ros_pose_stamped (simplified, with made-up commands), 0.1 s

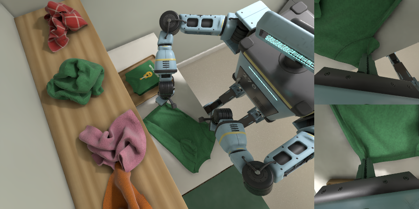R 455 -235 24, 0 1 -100, 95 31 0, 3. L 286 20 26, -1 -1 -100, -65 -76 1, 3. Base. Camera 683 82 1044, -17 -30 -94, -88 48 0
right_pose: {position: {x: 0.4550, y: -0.2348, z: 0.0237}, orientation: {x: -0.589, y: -0.808, z: -0.002, w: 0.002}}
right_gripper: {position: 0.0031}
left_pose: {position: {x: 0.2859, y: 0.0204, z: 0.0263}, orientation: {x: 0.937, y: -0.349, z: -0.002, w: 0.003}}
left_gripper: {position: 0.0032}
base: {forward: 0.0000, left: 0.0000, turn_left: 0.000}

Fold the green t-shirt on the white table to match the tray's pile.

right_pose: {position: {x: 0.4550, y: -0.2351, z: 0.0232}, orientation: {x: -0.574, y: -0.819, z: -0.002, w: 0.002}}
right_gripper: {position: 0.0004}
left_pose: {position: {x: 0.2727, y: 0.0151, z: 0.0255}, orientation: {x: 0.943, y: -0.332, z: -0.005, w: 0.005}}
left_gripper: {position: 0.0005}
base: {forward: 0.0000, left: -0.0002, turn_left: 0.000}
